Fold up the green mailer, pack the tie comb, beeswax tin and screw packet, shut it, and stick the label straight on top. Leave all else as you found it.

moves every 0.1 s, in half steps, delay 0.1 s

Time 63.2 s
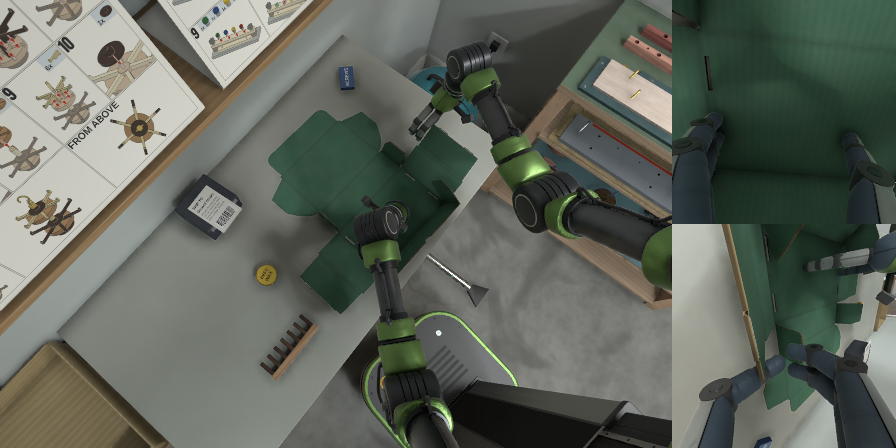C573 R552765393450576459447436445000t500495638i512509642m488510642e603712326 L533785332499600500569500573126t500575646i512426647m488426647e535723235

R455492483537500470500 Lt500496501m500516505
R446494473549502462500
R441494466556502454500 Lm500515504
R443500465556502456500
R453504472551502461500
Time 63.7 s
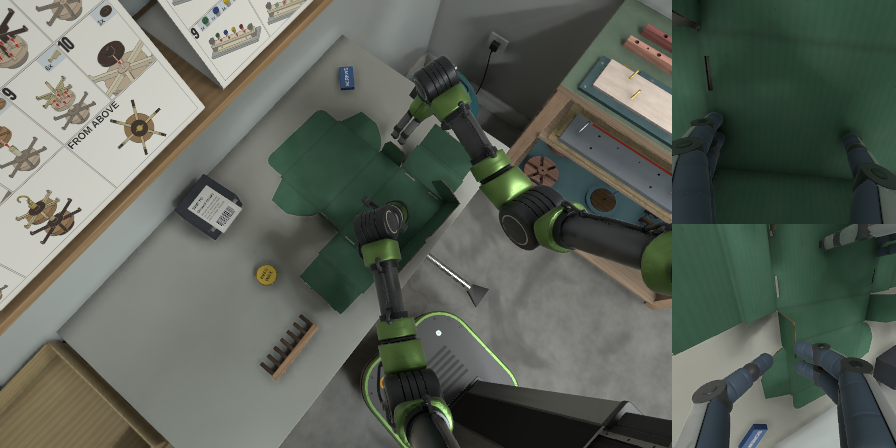C573 R544765391468593481436464432023t500479646i512519646m488520646e596715317 L533785332499600500569501573126t500575645i512426647m488426647e535723235

R467512480541500470500
R479522487532500477500
R488530493520500484500
R493534497
R496536498
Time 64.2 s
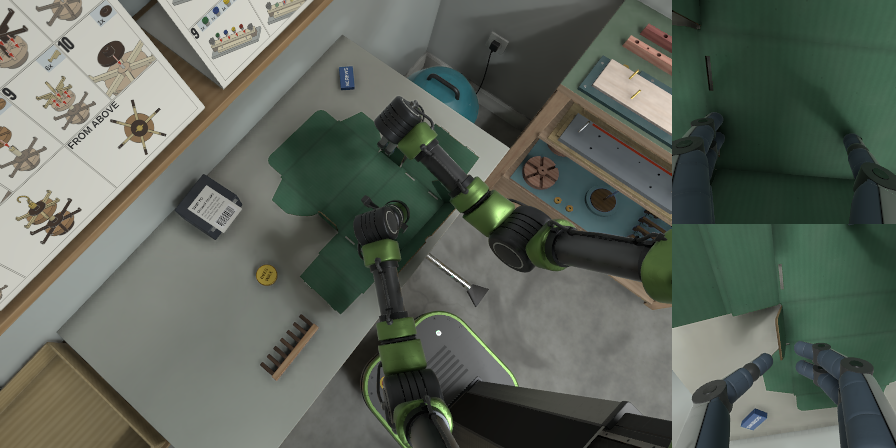C573 R538767387488599508431497427023t500479646i512519646m488520646e592717309 L533785332499600500569501573126t500575645i512426647m488426647e535723235

R498538499 Li500504501
R500538500
R500538500 Lm500514504
Lt500495503
R500516500 L502534490i500504502
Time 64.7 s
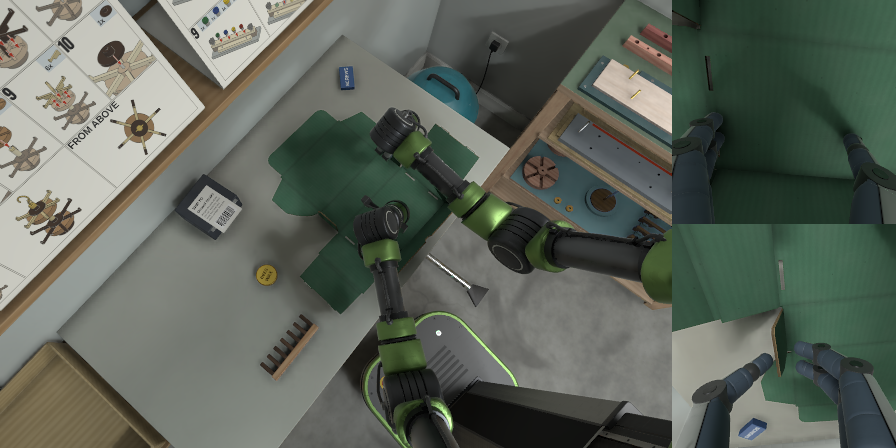C573 R537774387490599509431500427023t500479646i512519646m488520646e592717308 L533785332499600500569501573126t500575645i512426646m488426647e535723235

R499506502
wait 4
Li500504502
R501502503
Lt500495501
Lm500513505
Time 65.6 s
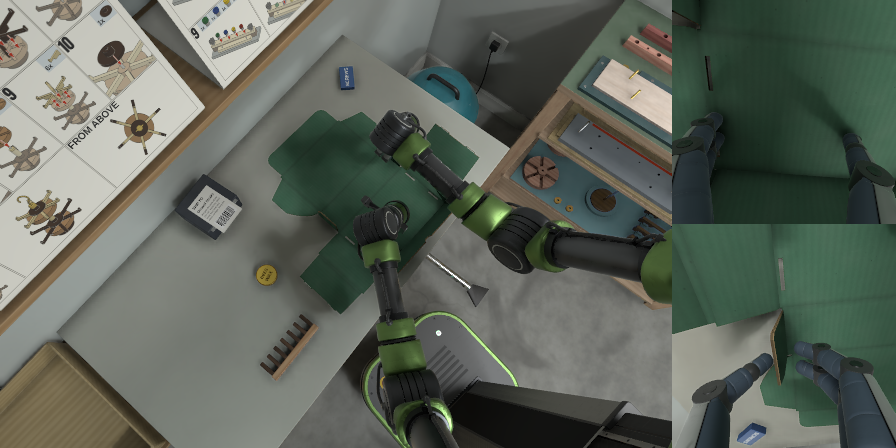C573 R537776387490599509431500427023t500479646i512519646m488520646e591717308 L533785332499600500569500573126t500575646i512426647m488426646e535723235

R502500501 Li500504501
hold
R500500500 Lm500514505
hold
Rt500505500i500497501m500497501 Lt500496502i500504502
R495500496i500496501m500496501
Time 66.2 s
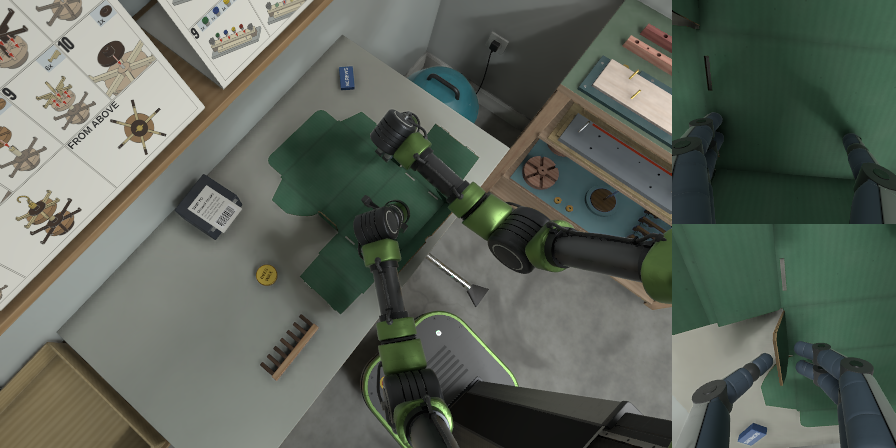C573 R537776387490599509431500427023t500479646i512519646m488520646e592717308 L533785332499600500569501573126t500575645i512426646m488426647e535723235

R494500493t500506500i500495500m500495500
R494500493t500506500i500494500m500494500
Rt500505500i500494500m500494500
Rt500506500i500494500m500494500 Lm500514504
Rt500506500i500494500m500494500
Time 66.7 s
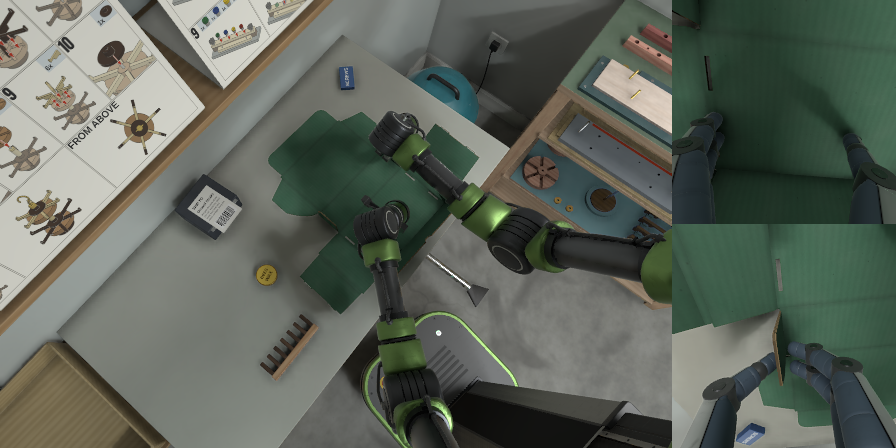C573 R537776386490599509431500427007t500488646i512512647m488512647e591717308 L533785332499600500569501573126t500575645i512426647m488426647e535723235

Rt500506500i500494500m500494500 Lt500496502
Rt500501499i500498499m500499499
Rt500511494i500491495m500491495
Rt500521487i500483491m500484491
Rt500527482i500478488m500478488 Li500504501
R501498498t500526483m500479489
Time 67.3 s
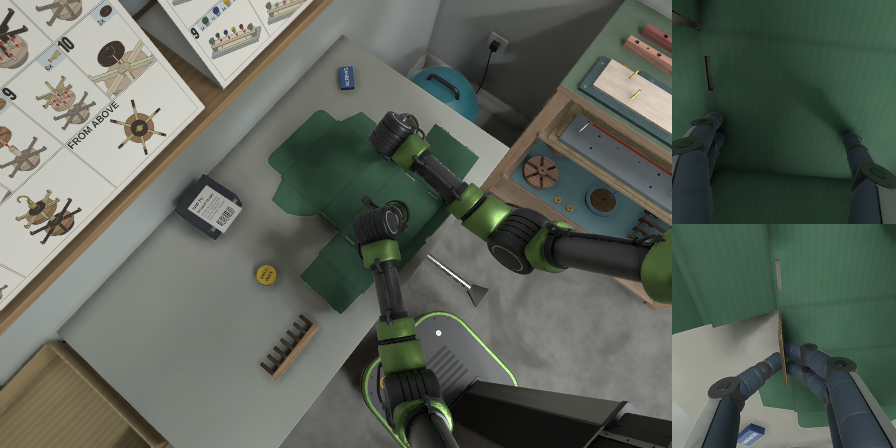C573 R537776386490599509431500427000t500493645i512507646m488508646e591717308 L533785332499600500569501573126t500575645i512426647m488426647e535723235

R511488489503500503500t500525484
R522478479507500505500
R533474468509500508500
R542474462511500509500
R547480457511500511500 Li500504502
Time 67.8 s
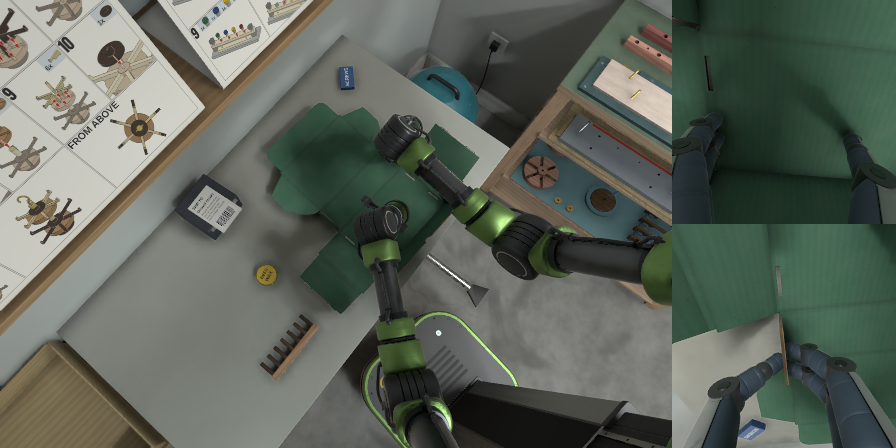C573 R539774384487598512431500427000t500494644i512507646m488507646e595720304 L533785332499600500569501573126t500575645i512426646m488426647e535723235

R550488454511500511500
R551500452511500511500 Lm500513504
R551510452509500510500
R548524453509500510500t500524485i500477487m500481491
R547536455509500510500
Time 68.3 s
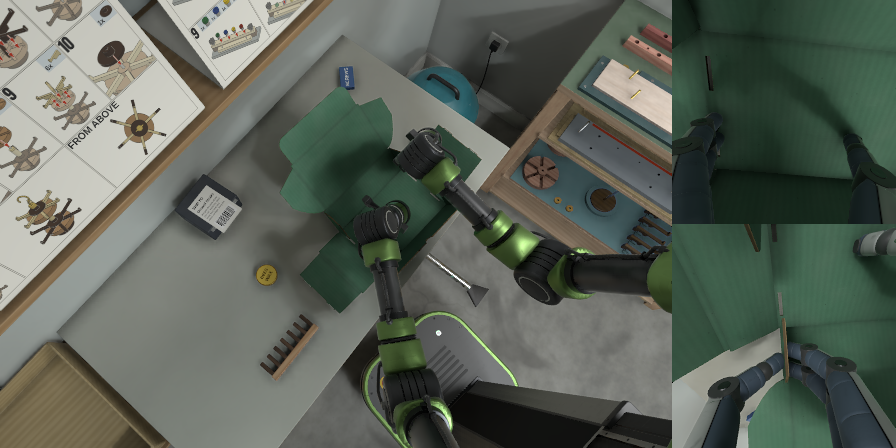C573 R546771377479596520431500427000t500494644i512508647m488507645e607725293 L533785332499600500570501572126t500575645i512426647m488427647e535723235

R543548460
R536558465i500475486
R525552478
Rt500522488i500474485 Lt500495502i500503501m500512504
R506530496497500497500
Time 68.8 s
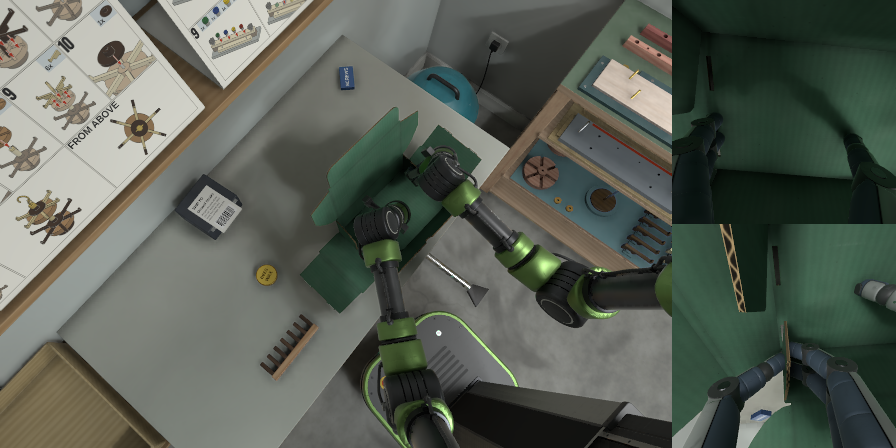C573 R553776370473593525431500427000t500495643i512510648m488507645e617728283 L533785332499600500570501572126t500576645i512427647m488427647e535723235

hold
Lt500494502m500511504
Ri500473484
L499528491t500492502i500506501m500506503
R497518501 L499500491t500486501i500512500m500502501
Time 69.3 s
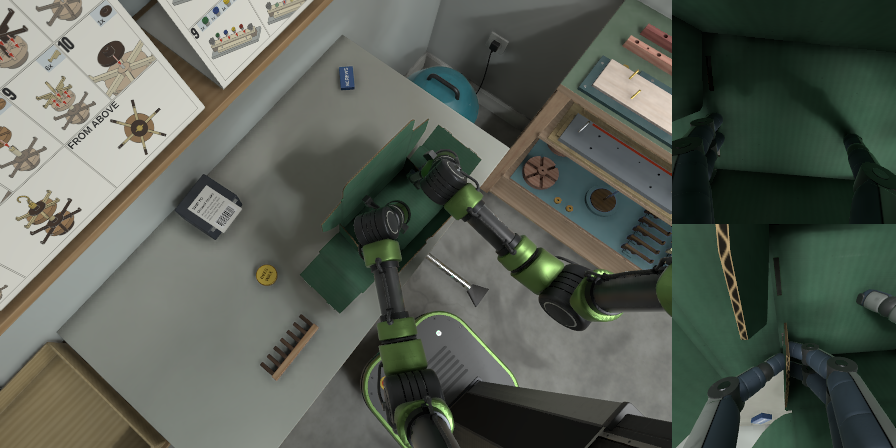C573 R554778370473593525431500427000t500495643i512510648m488507645e618728282 L533785332499600500570501572126t500575645i512426647m488426647e535723235

L499466491501498498500m500501500
Rt500523486i500476487m500479490 L501442494510510498500t500486501i500513501
L501426498522522500500t500488500i500512500m500499499
L503432499532536503500t500489500i500512500
L502446496539544506500t500489500i500511500m500499500
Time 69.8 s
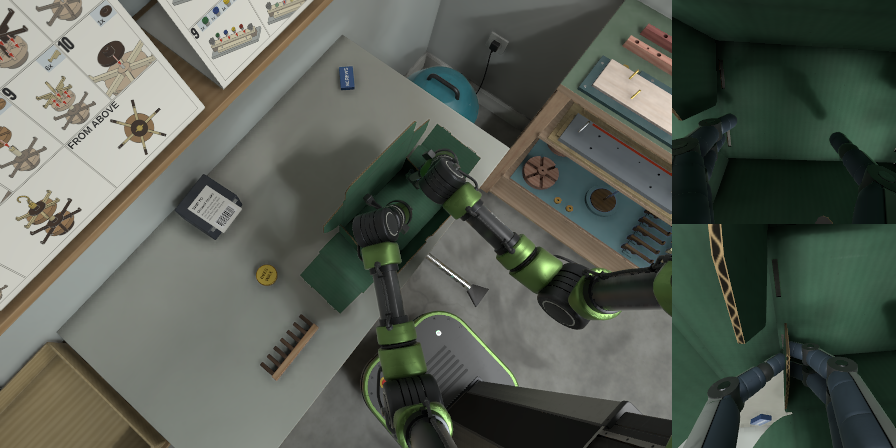C573 R554778370473593525431500427000t500495643i512510648m488507645e618728282 L533778331499600505574497568105t500558646i512444647m488427647e535724232

L498458495542550509500t500488500i500512500
L493464495544552510500t500489500i500512500
L492468492543552512500t500489500i500512500
L489470491543552512500t500498500i500501500m500501500
L487470490545552512500t500489498i500508499m500513502
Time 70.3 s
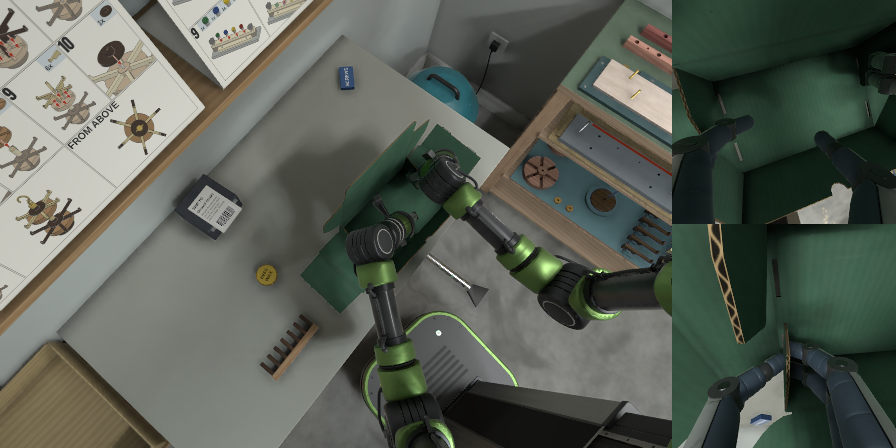C573 R554778370473593525431500427000t500495643i512510648m488507645e618728282 L533770331500595532592487538080t500541646i512461647m488426647e535726223

L487474490544552514500t500497500i500504500m500503500
L486476487544552514500t500495500i500505500m500508499
L487478486545550512500m500508499
L485482483545550511500m500510499
L485486483548550510500m500510499
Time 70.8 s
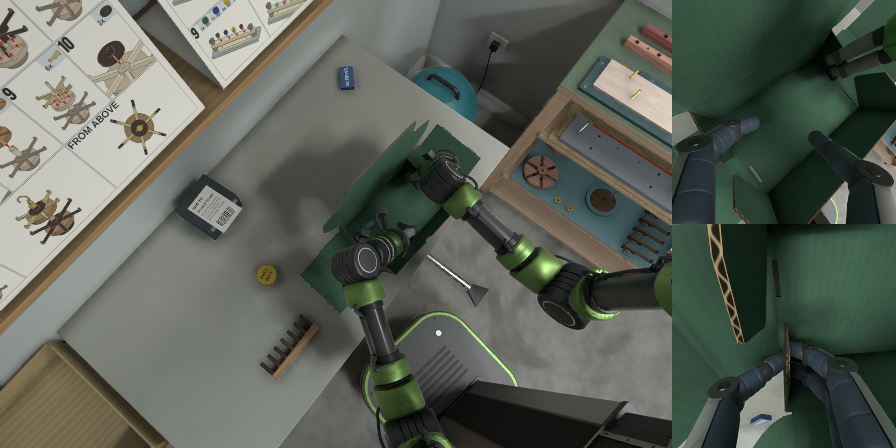C573 R554778370473593525431500427000t500495643i512510648m488507645e618728282 L530765329507582557599490502065t500535645i512466647m488440647e536727216

L486488481549548508500m500511500
L484492480550548506500m500512500
L486494477550546504500m500512500
L482498475554544501500m500512500
L481498472556540496500t500499500i500501500m500507500
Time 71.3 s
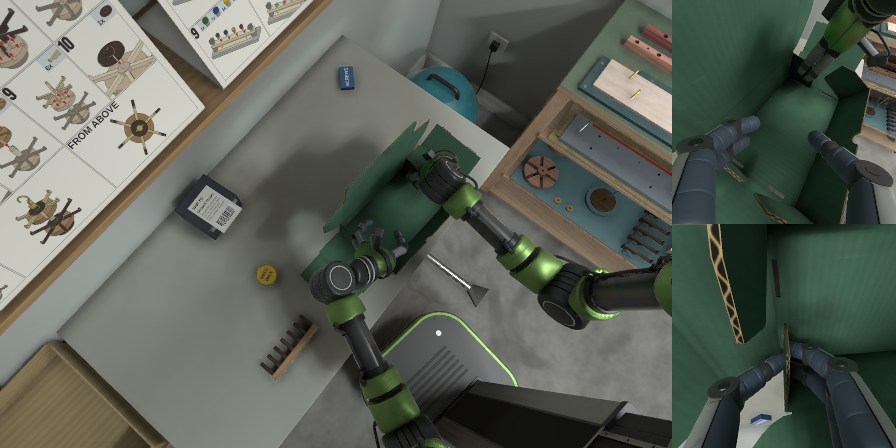C573 R554778370473593525431500427000t500495643i512510648m488507645e618728282 L528762326525561575595499469057t500535645i512466647m488457647e536728213

L478500469559534490500t500488498i500510499m500507500
L473500467560530486500t500501500i500501500m500503500
L470502468559524484500t500503500i500498500m500504500
L475502476544516488500t500506501
L485500485527508492500
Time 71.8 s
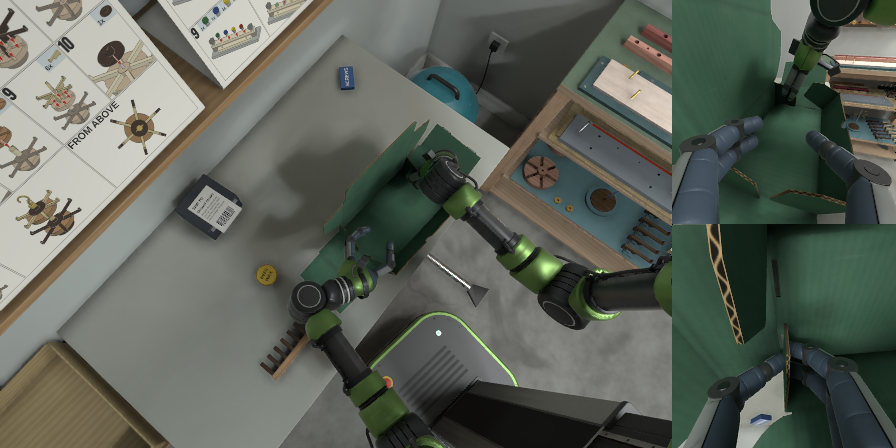C573 R554778370473593525431500427000t500495643i512510648m488507645e618728282 L523762320545528585587508451050t500534645i512468646m488465647e533727213

hold
hold
hold
hold
L508520501506500496500
L513538501513500490500
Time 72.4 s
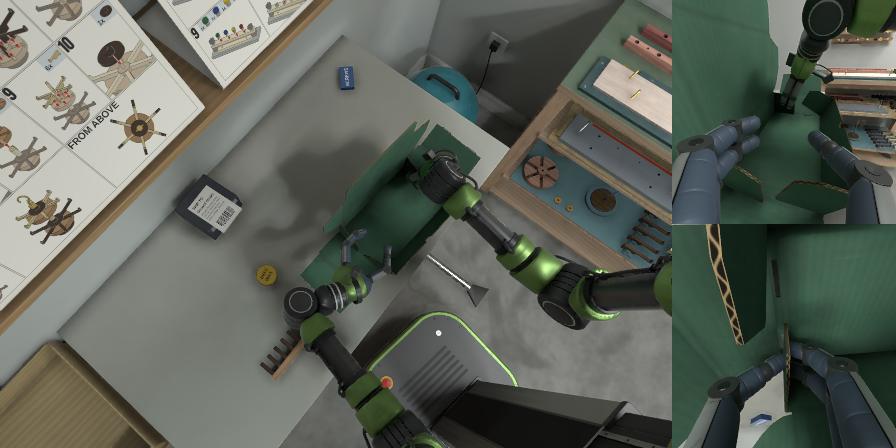C573 R554778370473593525431500427000t500495643i512510648m488507645e618728282 L522761319548519586586511450052t500535646i512466646m488466647e532727214

L506542511515500491500
L494534519513500495500
L481522529
L477518534506500502500
L475518533503500503500
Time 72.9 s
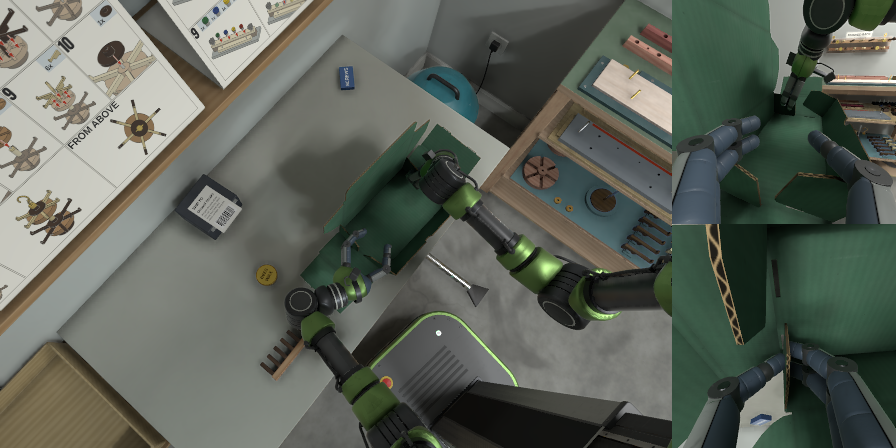C573 R554778370473593525431500427000t500495643i512510648m488507645e618728282 L522767321548511587586511450052t500535646i512466646m488466647e529726218

L479522530
L488526523
L497526516
L504524506
L506522502501498503500t500502500
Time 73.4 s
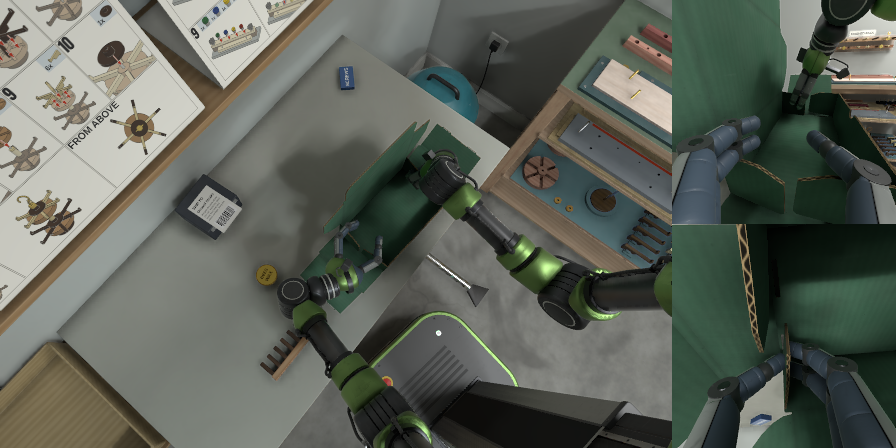C573 R554778370473593525431500427000t500495643i512510648m488507645e618728282 L518769327549510587586512450049t500533646i512466646m488467647e523724225

Lt500503500
L505520498m500497500
Lm500496500
Lt500504499m500495500
R500512500t500518490i500481490m500484493 Lt500505499
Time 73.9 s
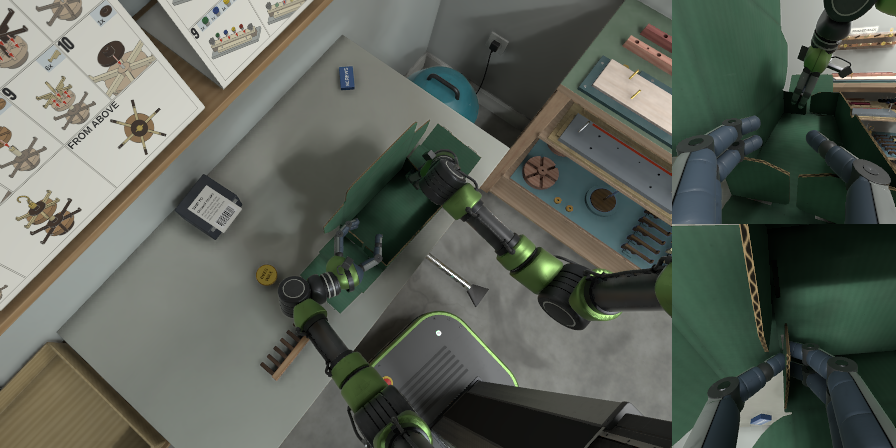C573 R554778370473593525431500427000t500495643i512510648m488507645e617728282 L518769327548511587586513451048t500533646i512466646m488469646e523724226

R500502500t500506497i500493497m500494498 Lm500494500
R500484500t500499500i500501500m500501500 Lt500505500m500494501
R502450501t500498500i500502500m500502500 Lt500505500
R505416504496500498500t500497500i500503500m500503500 Lm500495501
R523390527485502500500t500497500i500504500m500503500
R546384550470504500500t500486501i500512499m500512500 Lt500503501m500501500
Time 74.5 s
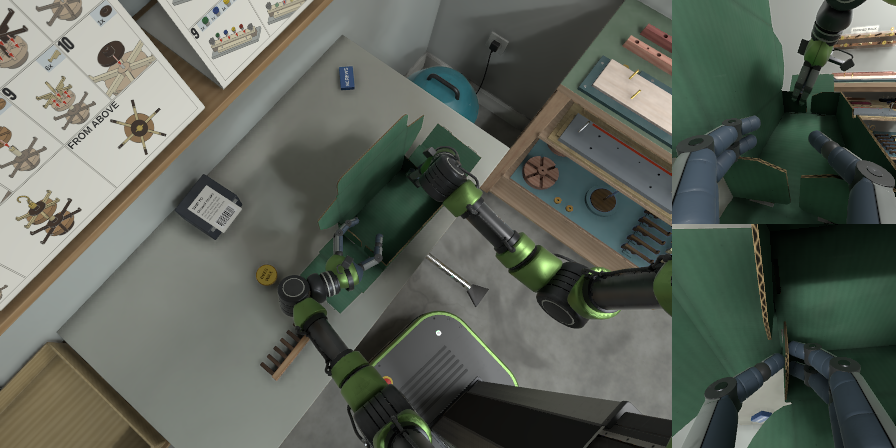C573 R554773370474594524431500427002t500492643i512513648m488510646e617728283 L518769328548511587586514451055t500536645i512466646m488462647e524724226

R569394573456504501500t500478502i500518499m500520501 Lm500503500
R580408582449500502500t500478502i500518499m500520501 Lm500504500
R576430576453494504500 Lm500505499
R568452566456492505500t500493500 Lt500502500m500506499
R561472556462490508500t500497500
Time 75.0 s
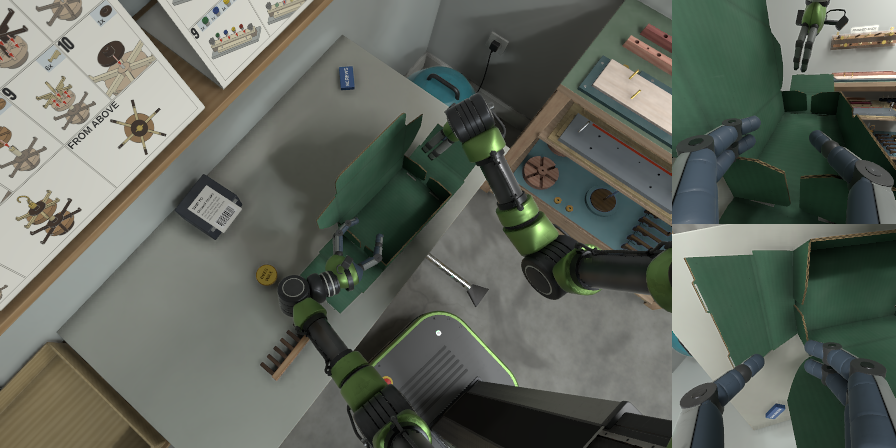C573 R565754381473596501430481431046t500468645i512532647m488531647e610725299 L518769328548511587586514451055t500537646i512466646m488462647e523724226

R558486553463488510500 Lt500501500m500506500
R560504554461486516500
R565524556454486522500 Lt500501499
R573550557446488536500 Lm500505500
R578568553440494549500
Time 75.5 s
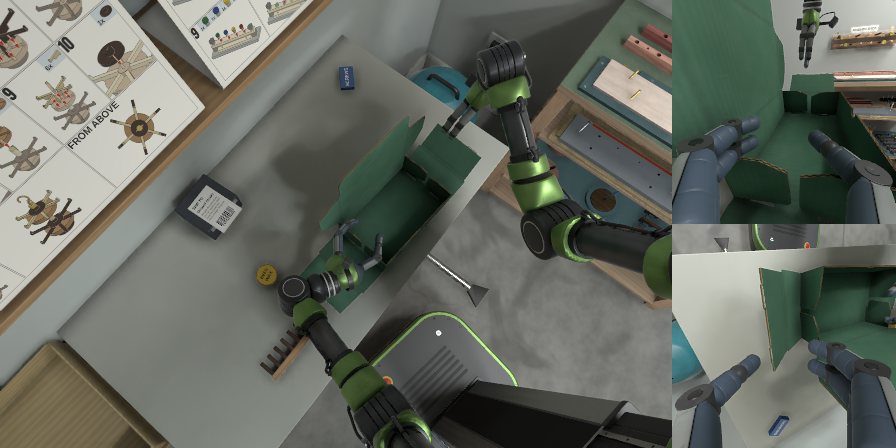C573 R576752391467590473439458433051t500465645i512534647m488533647e610719316 L518769328548511587586514451052t500535646i512466646m488466646e524724225

R578580537439504561500
R567582517442512565500
R535592489458514552500
R503596468474512535500 Lm500502500
R484576465489508517500
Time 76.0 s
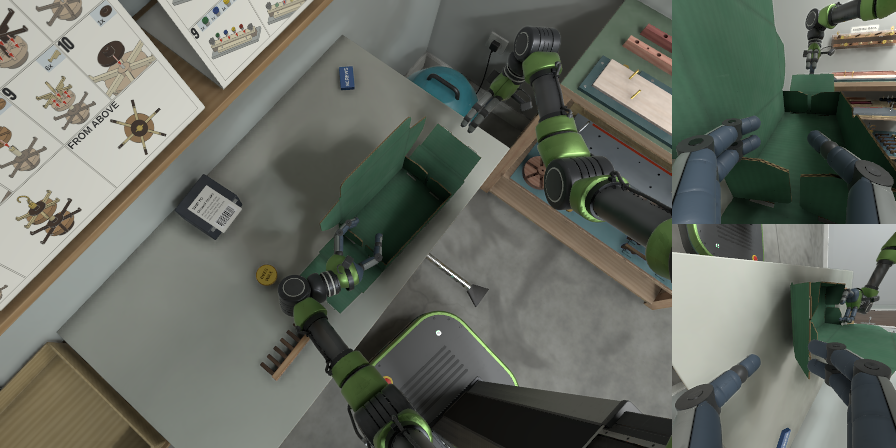C573 R589765397440557444461418458051t500465645i512534647m488533647e620708335 L518769328548511587586514451051t500534645i512466646m488467646e524724225

R484546476
Lt500503500
hold
hold
Lm500502500
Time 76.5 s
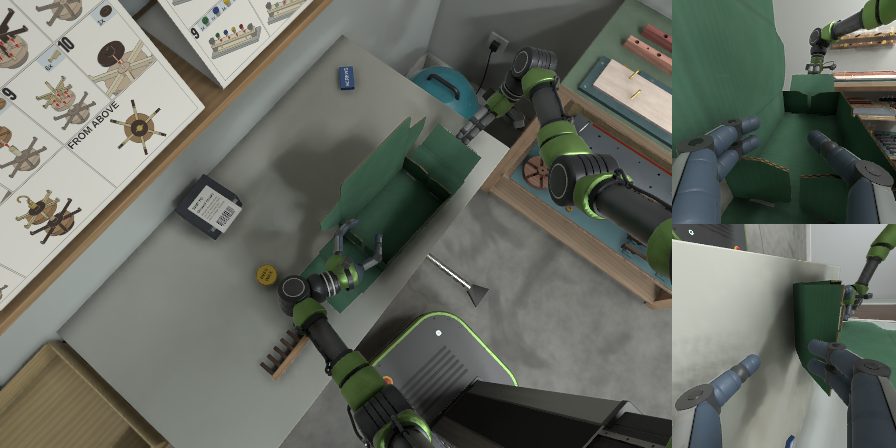C573 R587775393434549444466413463051t500465645i512534647m488533647e621708336 L518769328548511587586514451051t500534645i512466646m488467647e524724225

Lt500504500
Lt500504501
R497498497
R498498495
Lm500501500
hold
